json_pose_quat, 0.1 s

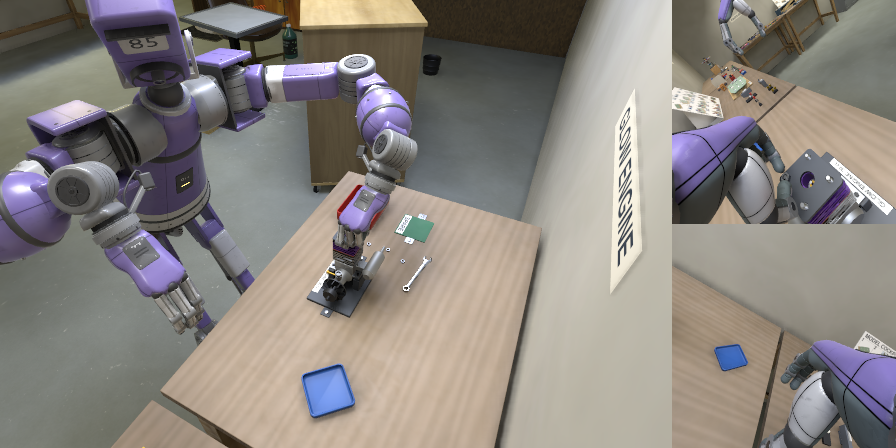R 428 -273 262, 0 0 -100, 100 -1 0, 69, tips 15 5 125, 21 89 125, 4 89 126, -12 89 122. L 516 94 160, 0 1 -100, 5 100 1, 5, tips 17 -33 106, 18 -61 108, 7 -44 65, -10 -42 58. Base. Camera 876 -425 796, -46 58 -68, 79 61 -1
{"right": {"position": [0.428, -0.273, 0.262], "rotation": [0.002, -0.709, -0.705, 0.001], "gripper": 0.069, "thumb": [0.015, 0.005, 0.125], "index": [0.021, 0.089, 0.125], "middle": [0.004, 0.089, 0.126], "ring": [-0.012, 0.089, 0.122]}, "left": {"position": [0.516, 0.094, 0.160], "rotation": [0.001, -0.027, -1.000, -0.004], "gripper": 0.005, "thumb": [0.017, -0.033, 0.106], "index": [0.018, -0.061, 0.108], "middle": [0.007, -0.044, 0.065], "ring": [-0.010, -0.042, 0.058]}, "base": [0.000, 0.000, 0.000]}

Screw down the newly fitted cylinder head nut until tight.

{"right": {"ring": [-0.012, 0.088, 0.122]}, "left": {"position": [0.516, 0.095, 0.161], "rotation": [0.000, 0.182, -0.983, 0.000], "gripper": 0.004, "index": [0.018, -0.062, 0.108], "middle": [0.007, -0.043, 0.072], "ring": [-0.010, -0.041, 0.063]}}
